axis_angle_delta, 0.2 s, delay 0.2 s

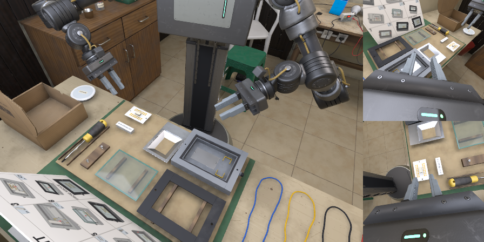R 399 -239 135, 14 59 -79, 97 -23 -1, 28. L 451 148 188, 47 -76 -44, -87 -47 -13, 38. Base. Camera 938 155 651, -65 -18 -74, -29 96 3

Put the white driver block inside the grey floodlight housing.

right position: -0.3 -0.5 -0.7; rotation: -0.98 0.05 -0.20 2.5
left position: 0.7 -10.4 -2.5; rotation: 0.56 0.22 -0.80 14.9
base: 0.0 0.0 0.0
